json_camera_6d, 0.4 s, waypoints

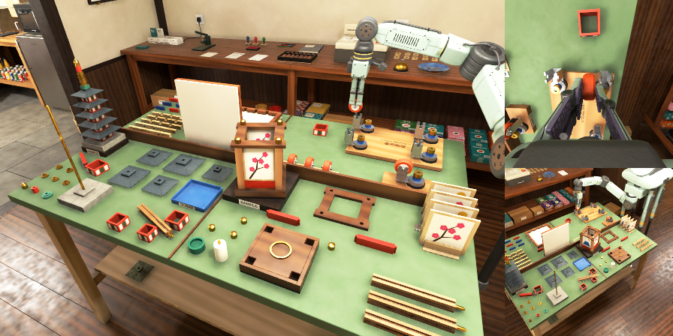R 392 -261 1198, 5 83 56, 41 -53 74, 20. Base. Camera 642, -5 -83 -56
{"arm": {"position": [0.392, -0.261, 1.198], "rotation": [-0.913, -0.194, 0.360, 0.406, -0.530, 0.744], "gripper": 0.020}, "base": [0.000, 0.000, 0.000]}

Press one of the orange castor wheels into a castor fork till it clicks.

{"arm": {"position": [0.403, -0.250, 1.212], "rotation": [-0.890, -0.219, 0.400, 0.454, -0.520, 0.724], "gripper": 0.012}, "base": [0.000, 0.000, 0.000]}
